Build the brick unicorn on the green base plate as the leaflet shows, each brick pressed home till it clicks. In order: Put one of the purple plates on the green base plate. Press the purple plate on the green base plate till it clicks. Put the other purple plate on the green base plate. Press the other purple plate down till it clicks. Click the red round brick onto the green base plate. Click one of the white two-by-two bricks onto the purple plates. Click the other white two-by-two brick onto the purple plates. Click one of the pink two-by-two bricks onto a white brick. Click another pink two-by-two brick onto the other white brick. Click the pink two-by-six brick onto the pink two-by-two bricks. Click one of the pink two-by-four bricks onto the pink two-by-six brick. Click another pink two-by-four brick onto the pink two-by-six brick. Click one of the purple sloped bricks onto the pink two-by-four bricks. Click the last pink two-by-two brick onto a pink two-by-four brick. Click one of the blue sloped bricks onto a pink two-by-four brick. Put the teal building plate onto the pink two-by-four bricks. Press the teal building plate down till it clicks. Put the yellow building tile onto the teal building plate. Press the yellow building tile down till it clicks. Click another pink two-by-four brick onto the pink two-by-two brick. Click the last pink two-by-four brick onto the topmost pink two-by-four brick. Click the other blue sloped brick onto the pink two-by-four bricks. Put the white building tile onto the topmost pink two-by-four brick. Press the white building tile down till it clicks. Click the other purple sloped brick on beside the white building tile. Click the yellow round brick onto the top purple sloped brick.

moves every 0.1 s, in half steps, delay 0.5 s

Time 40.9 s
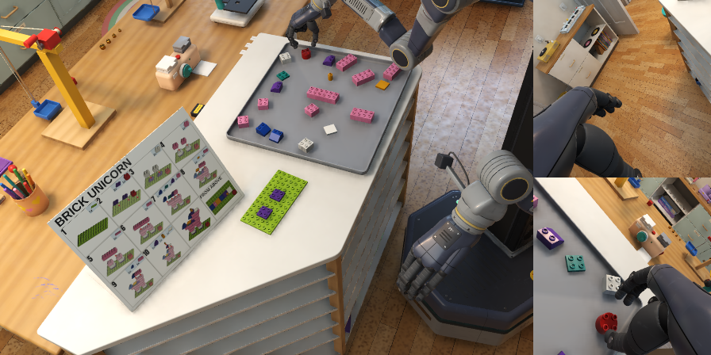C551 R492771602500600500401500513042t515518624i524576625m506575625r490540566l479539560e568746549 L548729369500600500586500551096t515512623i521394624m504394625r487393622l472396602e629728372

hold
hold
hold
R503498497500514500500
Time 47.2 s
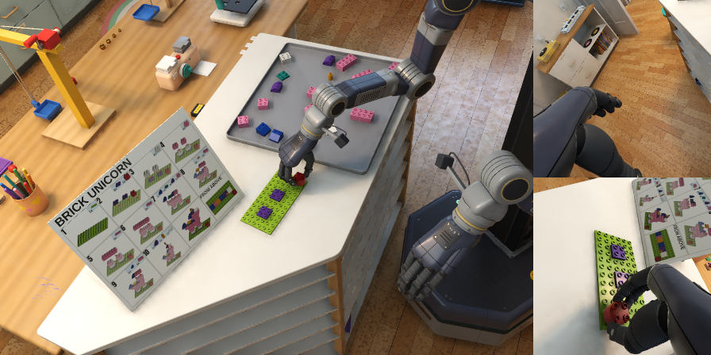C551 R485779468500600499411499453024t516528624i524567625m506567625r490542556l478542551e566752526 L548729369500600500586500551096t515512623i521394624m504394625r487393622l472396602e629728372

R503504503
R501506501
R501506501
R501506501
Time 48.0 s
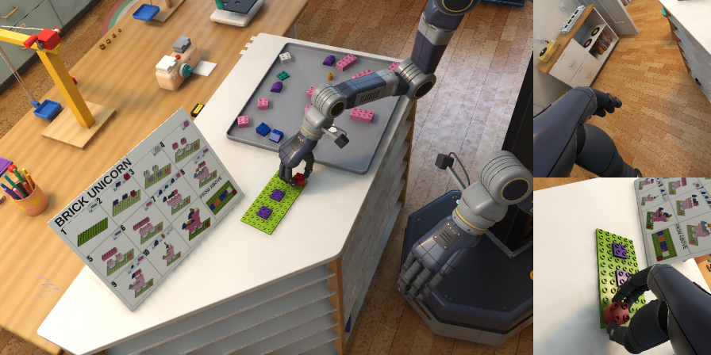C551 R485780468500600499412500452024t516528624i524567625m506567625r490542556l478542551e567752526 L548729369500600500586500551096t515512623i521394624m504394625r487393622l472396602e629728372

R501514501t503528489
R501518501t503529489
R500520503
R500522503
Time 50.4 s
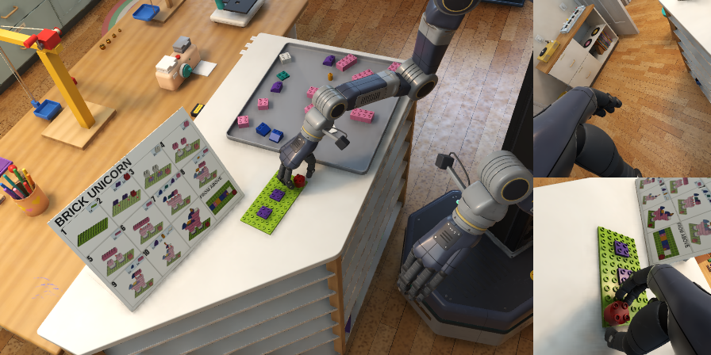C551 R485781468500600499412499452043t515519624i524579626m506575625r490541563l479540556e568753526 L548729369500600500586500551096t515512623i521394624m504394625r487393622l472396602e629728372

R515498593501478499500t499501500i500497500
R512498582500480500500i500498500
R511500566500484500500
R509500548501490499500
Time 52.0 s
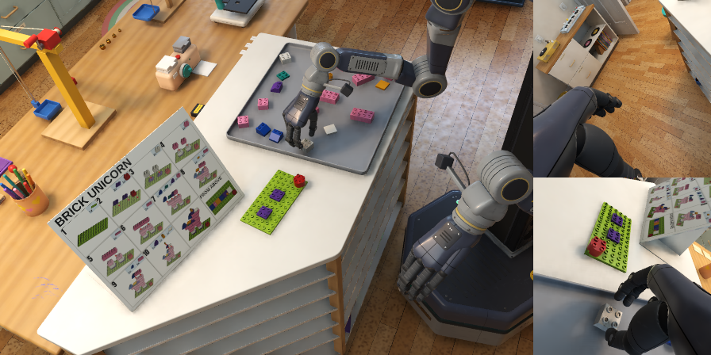C551 R489777500500600500428500430037t515521625i524573626m506573625r490540566l479539559e577754528 L548729369500600500586500551096t515512623i521394624m504394625r487393622l472396602e629728372

Rt500506500i500494500m500495500
Rt500506500i500494500m500495500
Rt500505498i500497499m500498499
Rt501514496i499494498m500495498r500501498l500500498
Rt502522493i498491497m499492496r500500497l501500497
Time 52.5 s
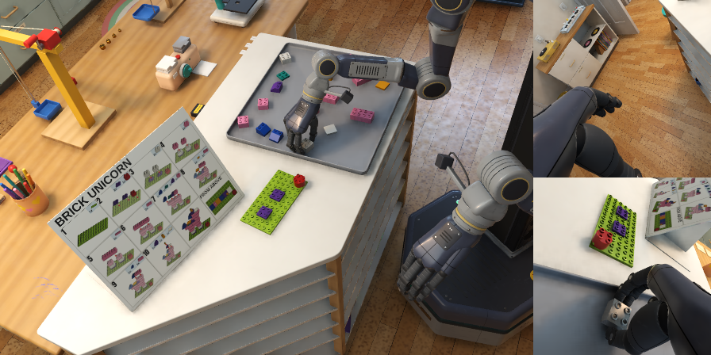C551 R489782500500600500428500430035t515522625i524572626m506572625r490540566l479539559e579754527 L548729369500600500586500551096t515512623i521394624m504394625r487393622l472396602e629728372

Rt503523493i498489497m499490496r500500497
Rr500500497l501501497
Rr500500497
Rr500500497l500500498
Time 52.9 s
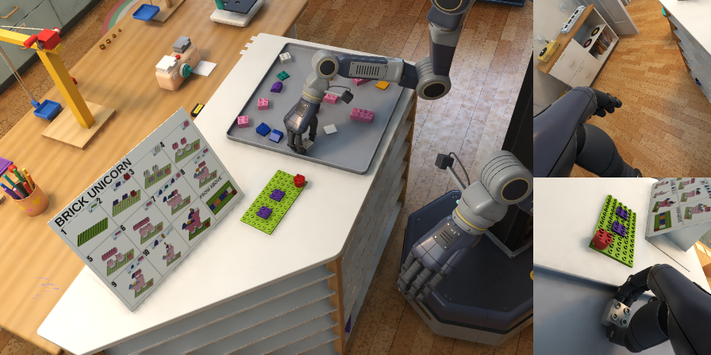C551 R489782500500600500428500430028t515524625i524568626m507568626r490540566l479539559e579754527 L548729369500600500586500551096t515512623i521394624m504394625r487393622l472396602e629728372

Rt502521494r500500497l500500498
hold
Rr500501497l500501498
hold
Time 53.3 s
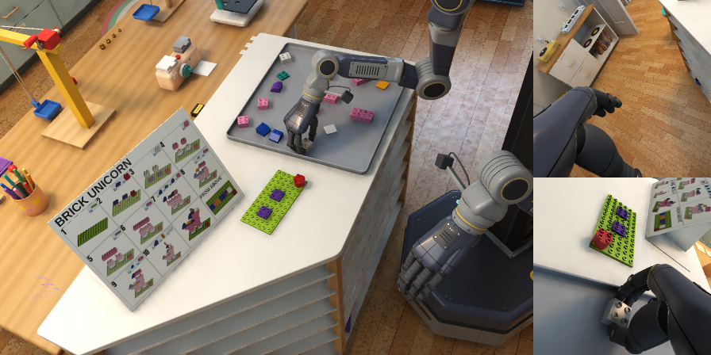C551 R489782500500600500428500430026t515527624i523568625m506568625r490540562l479540556e579754527 L548729369500600500586500551096t515512623i521394624m504394625r487393622l472396602e629728372

hold
Rr499501499l500501499
hold
hold
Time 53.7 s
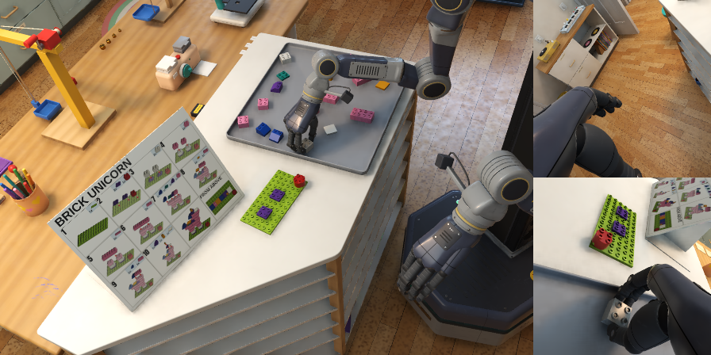C551 R489782500500600500428500430026t515526624i523568625m506568625r490540559l479540553e579754527 L548729369500600500586500551096t515512623i521394624m504394625r487393622l472396602e629728372

R501478501r500502499
R499456499500498500500
R488450478500494500500
R477458452500492500500
R464476428500492500500e433482529
R454492413500490500500
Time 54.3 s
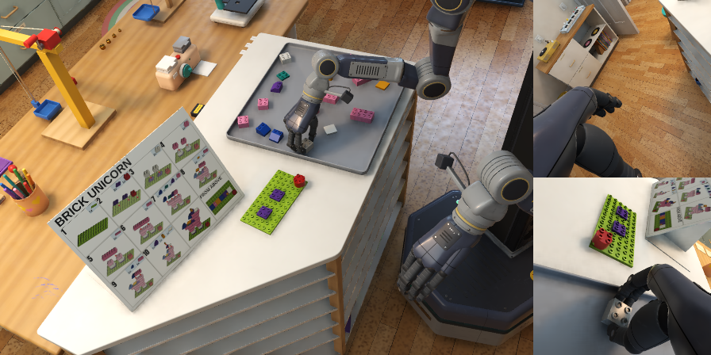C551 R490782500500600500428500430026t515526624i523568625m506568625r490542556l478542551e579754527 L548729369500600500586500551096t515512623i521394624m504394625r487393622l472396602e629728372

R452498409499490501500
R452498406499490501500
R452498406499490501500
R452498406499490501500
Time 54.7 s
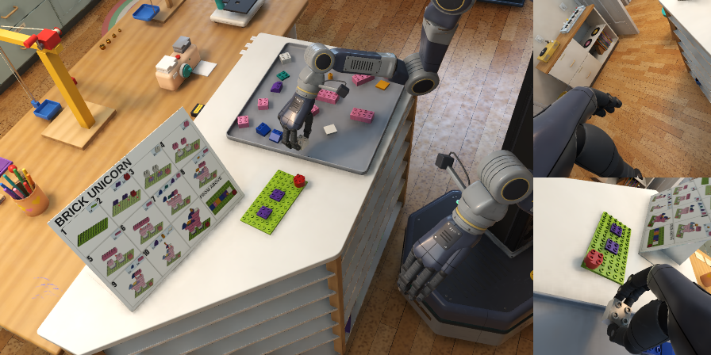C551 R486772493500600500431500427026t515526624i523568625m506568625r490543556l478542551e571753530 L548729369500600500586500551096t515512623i521394624m504394625r487393622l472396602e629728372

R452498406499490501500
R453500407496490501500
R459504419497490503500
R467512434499492501500
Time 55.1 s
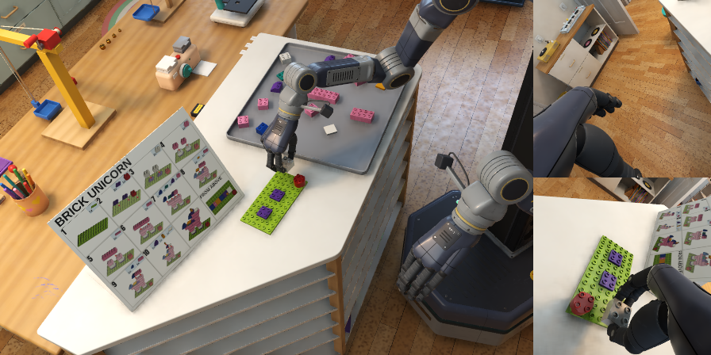C551 R475772473500600501437501422026t515526624i523568625m506568625r490543556l478542551e554747532 L548729369500600500586500551096t515512623i521394624m504394625r487393622l472396602e629728372

R481524462499496501500
R493532487499498501500t501521494
R499524501
hold
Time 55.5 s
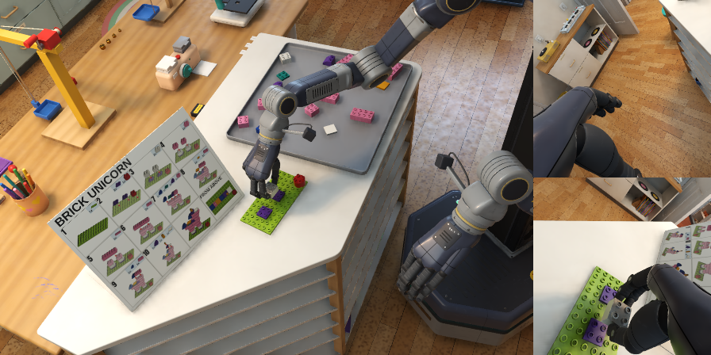C551 R464772453501600500444500417026t515526624i523568625m506568625r490543556l478542551e537738524 L548729369500600500586500552096t515512623i521394624m504394625r487393622l472396602e629728372

R503500503499500501500
hold
hold
R503500500500502500500
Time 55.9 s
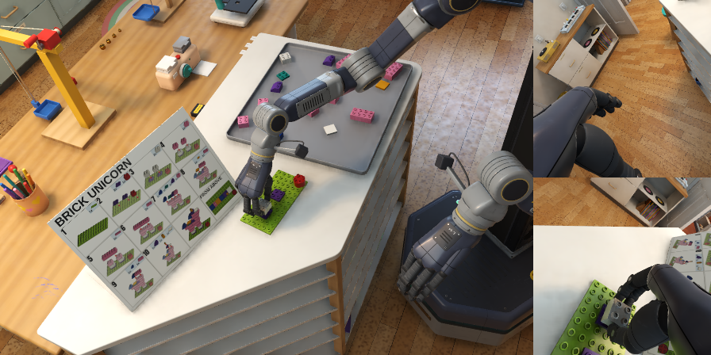C551 R460777445501600500446500416026t514526624i523567625m506568625r490543556l478542551e532733517 L548729368500600500586500551096t515512623i521394624m504394625r487393622l472396602e629728372

R503502500500504500500
R503504500
R503504500499502501500
R501506501
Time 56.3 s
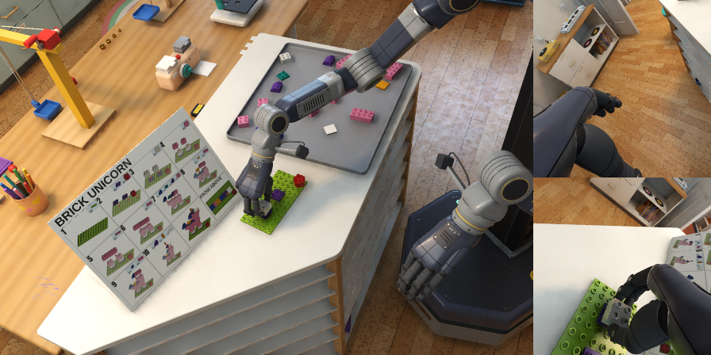C551 R460778445500600499446499416026t514526624i523567625m506568625r490543556l478542551e532734518 L548729369500600500586500551096t515512623i521394624m504394625r487393622l472396602e629728372

R501506501500500500500
hold
hold
R503506503t503525492i499487496m500488496
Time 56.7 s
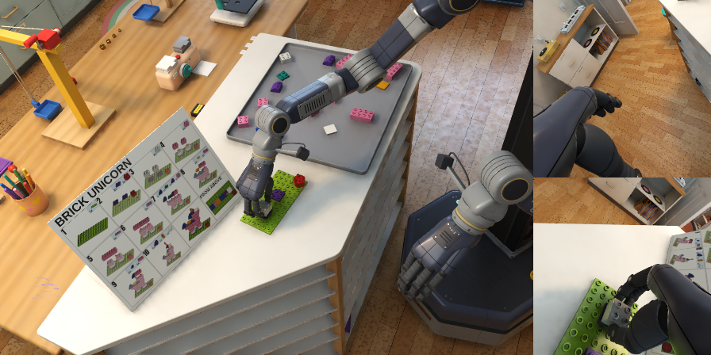C551 R461779445500600499445499417026t514526624i523567625m506568625r490543556l478542551e533734518 L548729369500600500586500551096t515512623i521394624m504394625r487393622l472396602e629728372

R503510503t503529490i498484495m500486495
R503514503t503530489
R504518501
R503522503t504530489
R501522501
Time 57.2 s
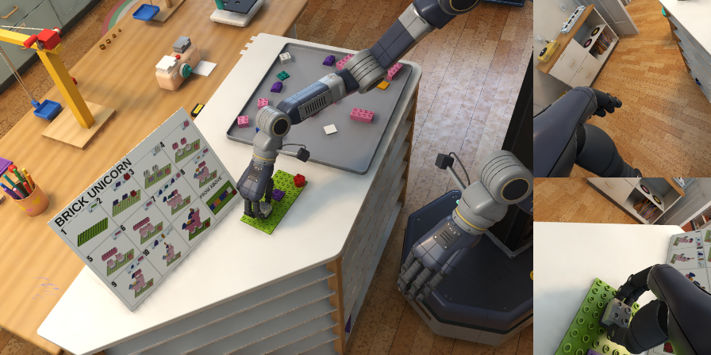C551 R461779445500600499445499417026t514526624i523567625m506568625r490543556l478542551e533734517 L548729369500600500586500551096t515512623i521394624m504394625r487393622l472396602e629728372

R503522503
hold
hold
R503510503t502516496i499492498m499493498
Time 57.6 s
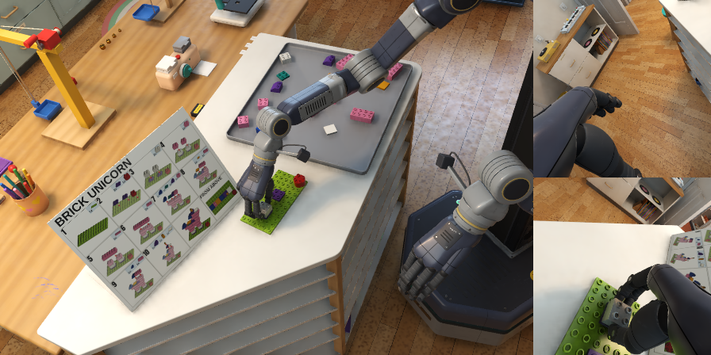C551 R461780445499600499445498417025t514527624i523567625m507568625r490543556l478542551e533735517 L548729369500600500586500551096t515512623i521394624m504394625r487393622l472396602e629728372

R503500503t500501500i500501500m500500501
R503500503t500499500i500501500m500501500
Rt500498500i500503500m500503500
Rt500497500i500504500m500504500
Rt501495500i500504500m500504500r500499502l500499501
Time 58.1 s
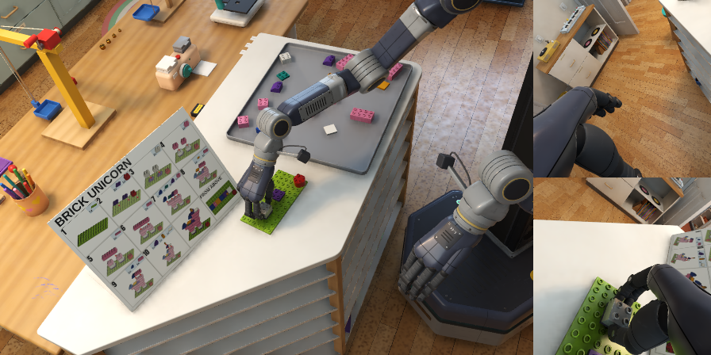C551 R460781445499600498445498417025t514526624i523566625m507567624r490543556l478542551e533735517 L548729369500600500586500551096t515512623i521394624m504394625r487393622l472396602e629728372

R501496501t501497500r500496503l500499503
Rr500499505l500499503
Rr500499503l501499505
R501494501t500498500i500503500m500502500r500501505l500500503
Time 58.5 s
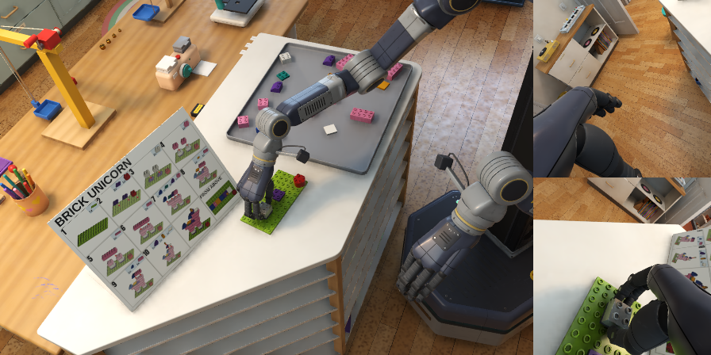C551 R461781445500600499445499417030t514524624i523569625m506569625r490543556l478542551e533735517 L548729368500600500586500551096t515512623i521394624m504394625r487393622l472396602e629728372

R501476501l500500503e492492506
R501456504500502500500m500502500e487490510
R503444523499514499500r500500502
R506446548497528494500t501501500r500499502l501499502
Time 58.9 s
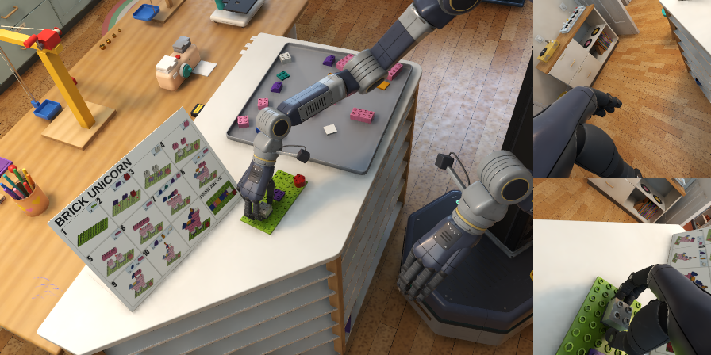C551 R461781445500600499445499417038t514520624i523573625m506573625r490541559l478541554e534735517 L548729369500600500586500552096t515512623i521394624m504394625r487393622l472396602e629728372

R510466576494536492500t501505500i500498500m500498500r500499501l501499501
R511486597493540493500t500501500r500499501l501499501
R511498606493542493500t500504500i500498500m500498500
R513500607493542493500t500498500
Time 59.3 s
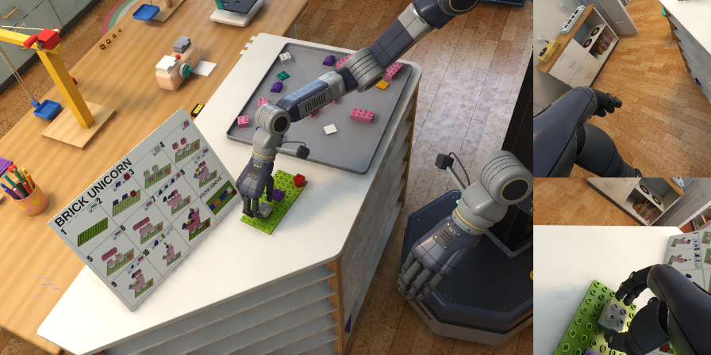C551 R461776445500600499444499417042t514519624i523575625m506575625r490541564l478540558e532734519 L548729369500600500586500551096t515512623i521394624m504394625r487393622l472396602e629728372

R513500607493542493500
R513500607493544496500t500498500
R513502607493544496500
R513502607493542496500
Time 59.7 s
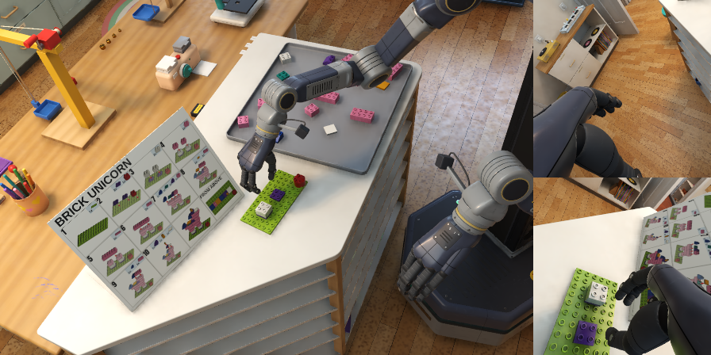C551 R462768460503600495425499434038t515521624i523574625m506574625r490540566l479539559e539739526 L548729369500600500586500551096t515512623i521394624m504394625r487393622l472396602e629728372

R513500607491542497500
R514500609491542497500
R514502609491542497500
R514502606492542500500e534506502
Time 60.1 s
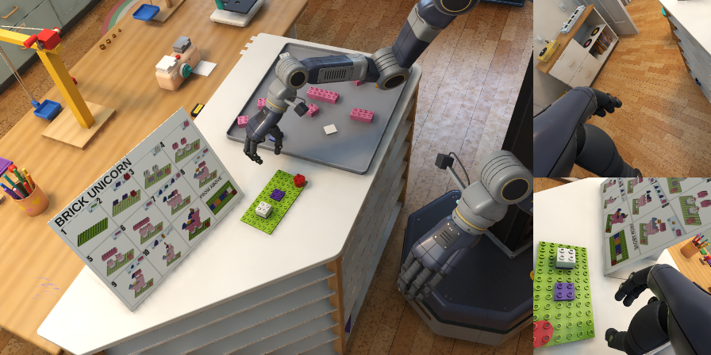C551 R464768480504599488410499457038t515520624i523573625m506573625r490540566l479539559e552746531 L548729369500600500586500551096t515512623i521394624m504394625r487393622l472396602e629728372

R514500606492542500500
R514498606490542502500
R514500606492542503500
R514500606492544503500
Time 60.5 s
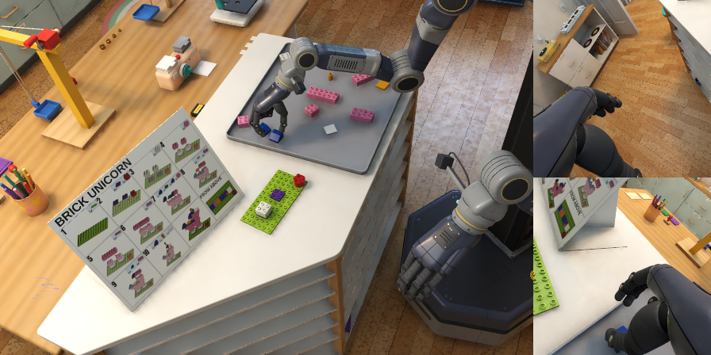C551 R467768506501598479400499493038t515520624i523573625m506573625r490540566l479539559e563751532 L548729369500600500586500551096t515512623i521394624m504394625r487393622l472396602e629728372

R516500604492542503500
R516502604493542504500
R516502604493542504500
R516502604494542506500
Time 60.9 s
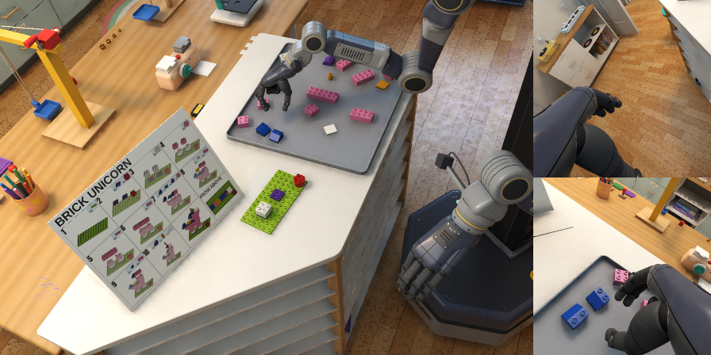C551 R470768529493596473403500525038t515520624i523573625m506573625r490540566l479539559e570752531 L548729369500600500586500552096t515512623i521394624m504394625r487393622l472396602e629728372

R516502604494544506500
R514502603493544507500
R516504602494542509500
R516506599496540507500e495496517
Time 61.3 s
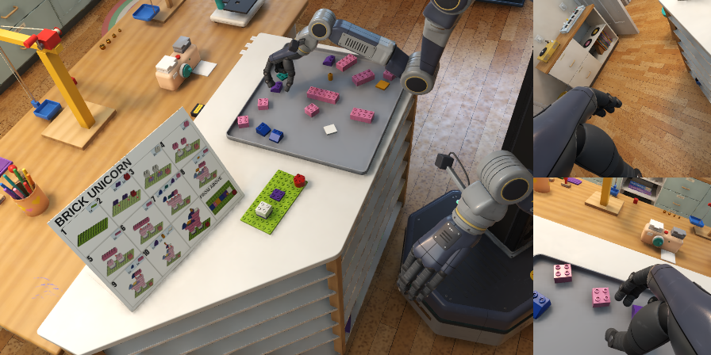C551 R472768552481594471416500555038t515520624i523573625m506573625r490540566l479539559e572753531 L548729369500600500586500551096t515512623i521394624m504394625r487393622l472396602e629728372

R514506586499536507500
R512506573499532507500
R509506554497524506500
R506504540500516503500
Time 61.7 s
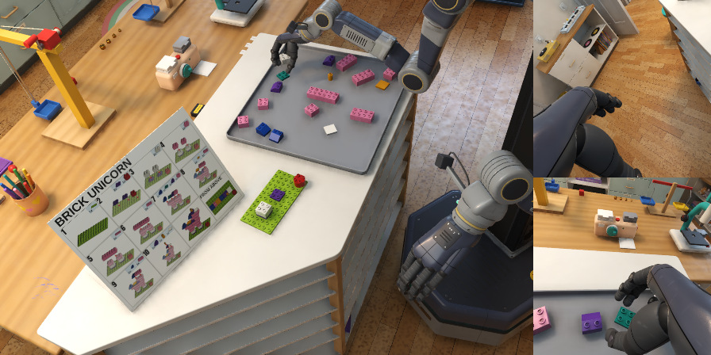C551 R475769575468591474438500579038t515520624i523573625m506573625r490540566l479539559e571752532 L548729369500600500586500551096t515512623i521394624m504394625r487393622l472396602e629728372

R505502521501510501500
hold
hold
hold
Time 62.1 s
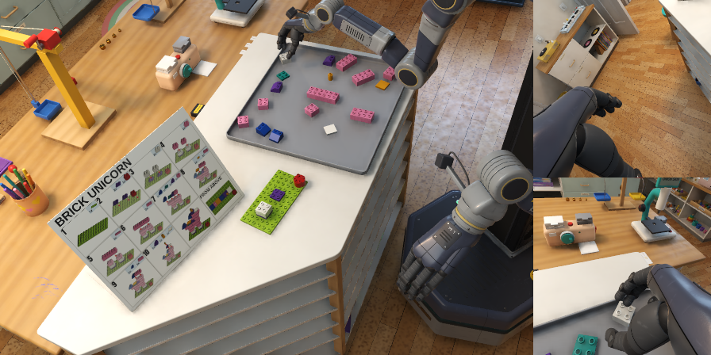C551 R477771595457588482462500592038t515520624i523573625m506573625r490540566l479539559e570751535 L548729369500600500586500551096t515512623i521394624m504394625r487393622l472396602e629728372

hold
hold
hold
hold
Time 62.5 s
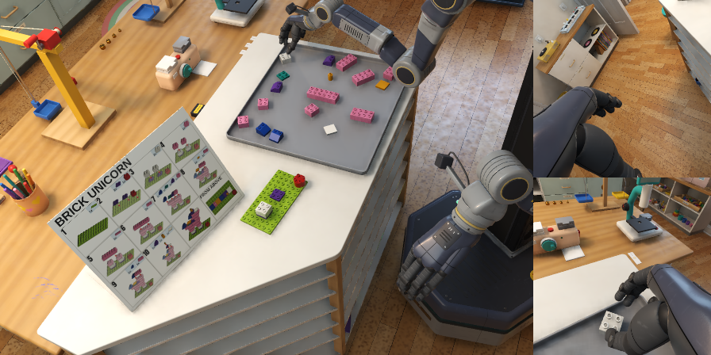C551 R477771600454587485470500595038t515520624i523573625m506573625r490540566l479539559e569751536 L548729369500600500586500551096t515512623i521394624m504394625r487393622l472396602e629728372

R501520499
R501540496
R501548496t500505500i500498500m500498500r500500499
R500542500t500502500r500501500
R501524501t500506499i500498500m500497500r500500499
R503508500t500499500i501500500m500500501r500500501
Rm500501500
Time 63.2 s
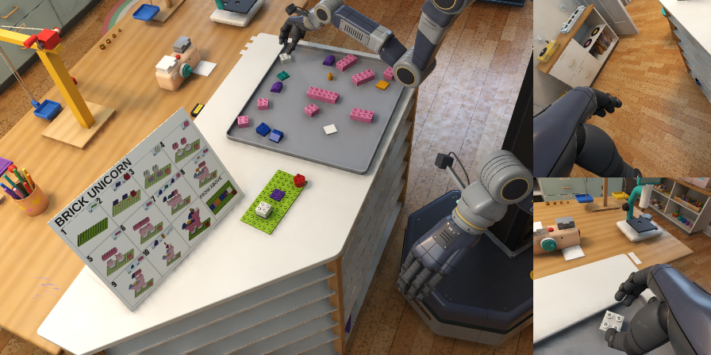C551 R477773600454588485469500595038t515520624i523573625m506573625r490540566l479539559e569751536 L548729369500600500586500551096t515512623i521394624m504394625r487393622l472396602e629728372

Rt500502500i500497500m500496500
Rt500504500i500496500m500495500
Ri500496500
Rt500499500i499500500m500499500
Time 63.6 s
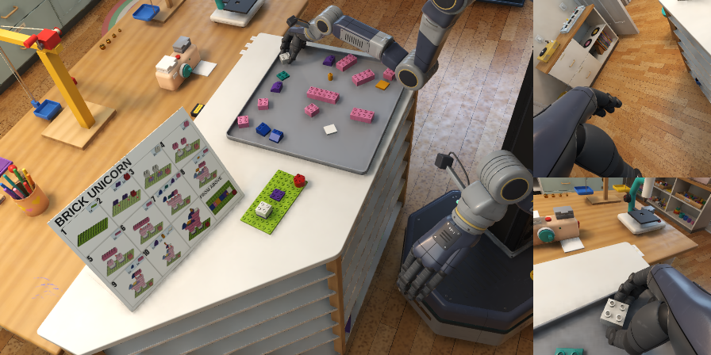C551 R477782600454588485469500595033t515524624i523571625m506571625r490540566l479539559e570752534 L548729369500600500586500551096t515512623i521394624m504394625r487393622l472396602e629728372

Rt501508498i499497499m499497498r500500498l500500499
Rt501517496i499493498m499493497r500500497l500500498
Rt502522494i499490498m499490497r500500497l501500497
Rt501517496i499492499m500492498r500500497
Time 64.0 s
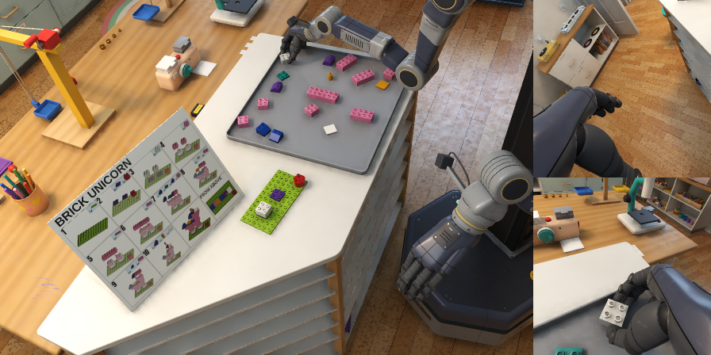C551 R477782600454588486469500595029t515524624i524569625m507569625r490540566l479539559e570752534 L548729369500600500586500551096t515512623i521394624m504394625r487393622l472396602e629728372

Rt501513497i500494499m500493498r500500497l501501497
Rr500500497
Rr500500497l500500498
R501496501i499494498r500500497l500500498
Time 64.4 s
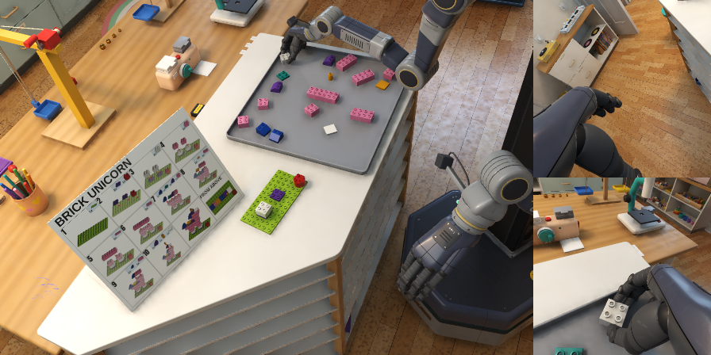C551 R477782600454588486469500595027t515526624i523568625m506568625r490540564l479539558e570752534 L548729369500600500586500551096t515512623i521394624m504394625r487393622l472396602e629728372

R501476501m500494498l500500498
R501456496500498500500
R500450472500494500500r499501498l500501499
R499458446500490500500
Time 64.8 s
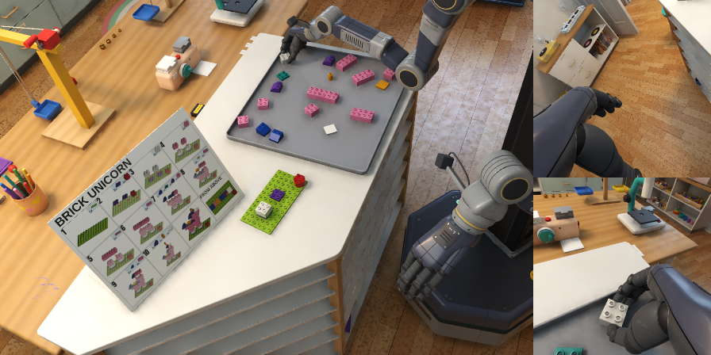C551 R477782600454588486469500595027t515526624i524568625m506568625r490540561l479540554e570752534 L548729369500600500586500551096t515512623i521394624m504394625r487393622l472396602e629728372

R496474421500486500500
R494490405500484500500t501515496i499493499m499492498r500502499l500501499
R496498398499484501500t501513497i499494499m499493498
R497500397499484501500
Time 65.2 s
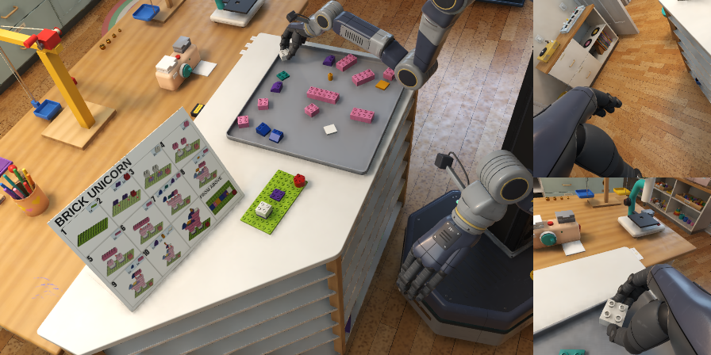C551 R477776599454588485469500595027t515526624i524568625m507568625r491540558l479540552e570751535 L548729369500600500586500551096t515512623i521394624m504394625r487393622l472396602e629728372

R496500398500484500500r500501499
R496498398500484500500
R496498398500486500500
R496500398499484499500
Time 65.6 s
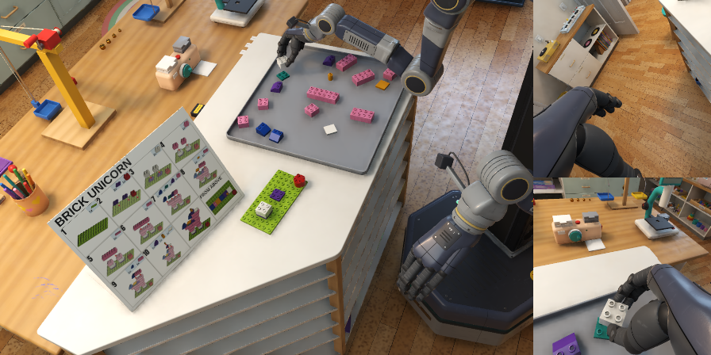C551 R476771580456588481459500591027t515526624i523568625m506568625r490542556l478541551e573753530 L548729369500600500586500552096t515512623i521394624m504394625r487393622l472396602e629728372

R496500398497484500500
R496498398499484501500t500514496i500493498
R496498398500484500500t500513496
R496500398500484500500
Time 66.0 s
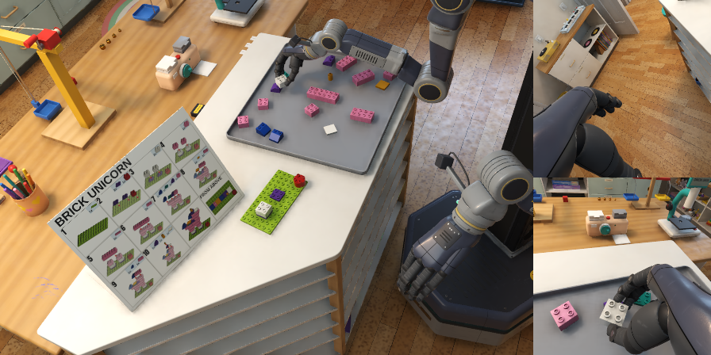C551 R475771558458588476449499586027t515526624i523568625m506568625r490543556l478542551e580754523 L548729369500600500586500551096t515512623i521394624m504394625r487393622l472396602e629728372

R496500398500484500500t501513497i499494499
R496500398500484500500
R493498398499484501500
R493498398497484500500
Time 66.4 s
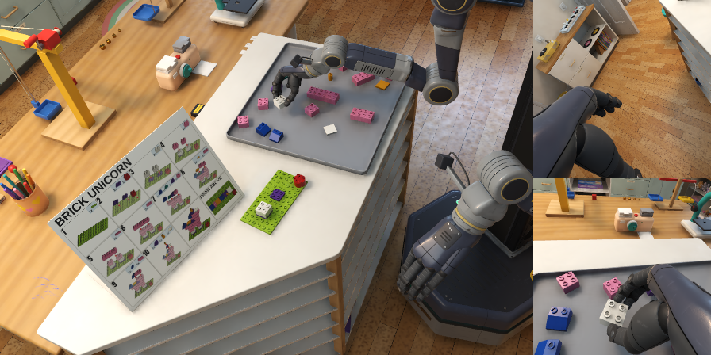C551 R474771535461588471439500579027t515526624i524568625m506568625r490543556l478542551e584754521 L548729369500600500586500551096t515512623i521394624m504394625r487393622l472396602e629728372

R496500398499486499500e466498515
R496500398500486500500t501514496
R496500401500484500500
R496498398500484500500t501513497
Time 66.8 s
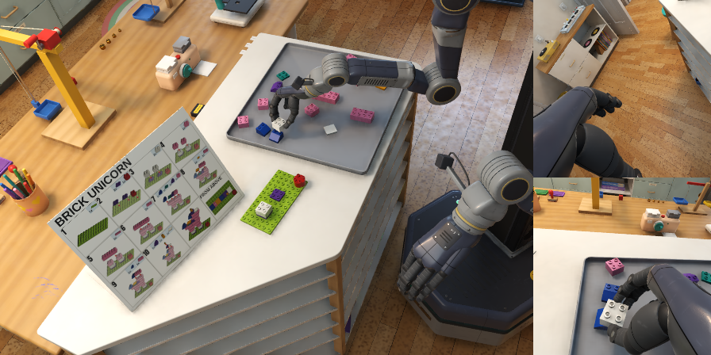C551 R473771512465588467430499571027t514526624i523568625m506568625r490543556l478542551e584754521 L548729369500600500586500551096t515512623i521394624m504394625r487393622l472396602e629728372

R496498401500484500500t501514496
R496500404499484501500t501516496i499492498m500492497
R497506417499488501500t502518495i499491497m500491496
R498512434500490500500t501516496i499492498m500492497
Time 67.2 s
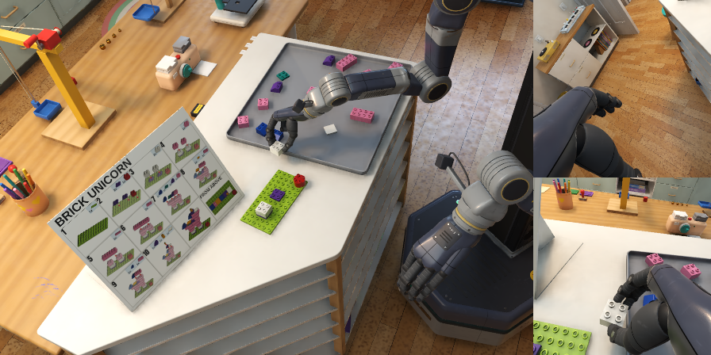C551 R472772489469588463423500563027t514526624i523568625m506568625r490543556l478542551e577754524 L548729369500600500586500551096t515512623i521394624m504394625r487393622l472396602e629728372

R499522463499492499500t501514497i500494499m500493498
R500530489t501513497m500494498
R501520501
Ri499494498
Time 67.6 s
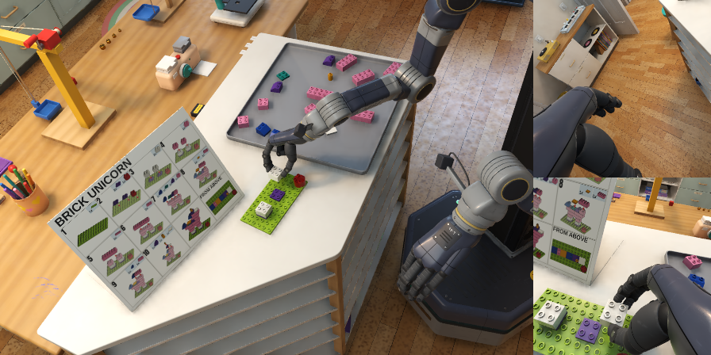C551 R471772467473588460416499554027t514526624i523568625m506568625r490543556l478542551e566752523 L548729368500600500586500551096t515512623i521394624m504394625r487393622l472396602e629728372

hold
hold
R501500501
hold
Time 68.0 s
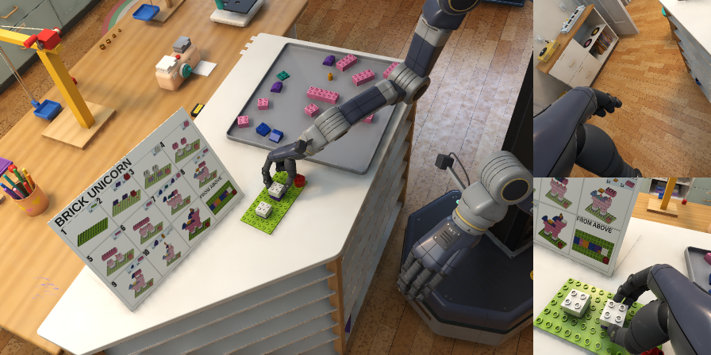C551 R470777460476588458414500550027t514526624i524568625m506568625r490543556l478542551e562751521 L548729368500600500586500551096t515512623i521394624m504394625r487393622l472396602e629728372

R501500504
hold
hold
R501498501501500501500
hold
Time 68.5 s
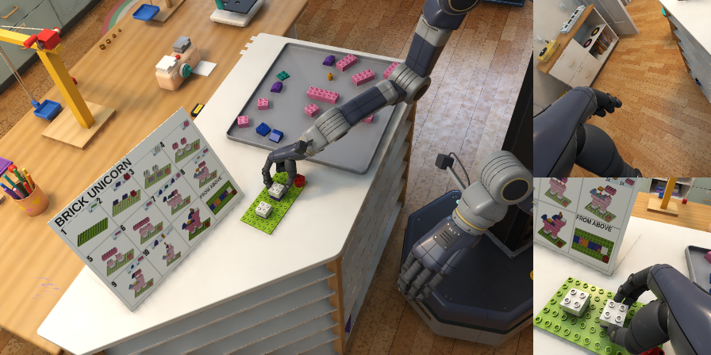C551 R470777460476588458414500550027t514526624i524568625m506568625r490543556l478542551e563751521 L548729368500600500586500551096t515512623i521394624m504394625r487393622l472396602e629728372

hold
R500500500499502499500
R500502500499504499500
R500502500500504500500
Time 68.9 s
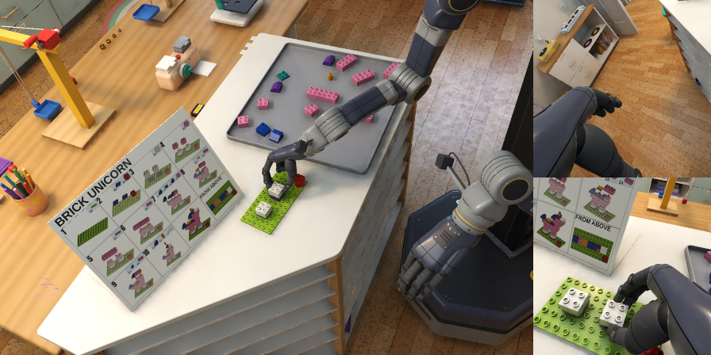C551 R470777461476588458414500550027t514526624i524568625m506568625r490543556l478542551e563751521 L548729369500600500586500551096t515512623i521394624m504394625r487393622l472396602e629728372

R501504501
R501506501
R501506501
hold
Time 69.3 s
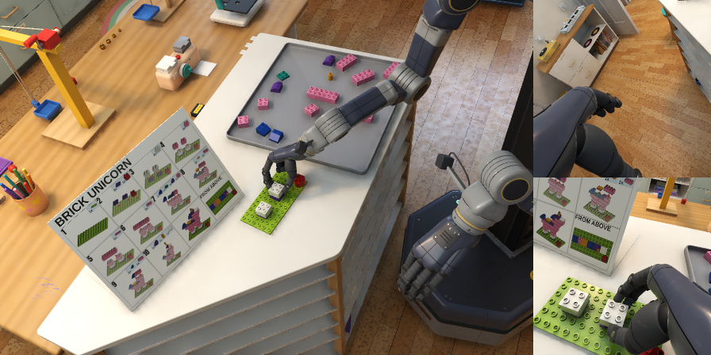C551 R470778460475588459414500551027t514526624i524568625m506568625r490543556l478542551e563751521 L548729369500600500586500551096t515512623i521394624m504394625r487393622l472396602e629728372

R501502501
hold
Rt502514497m500493498
Rt503520495i499491498m499491497
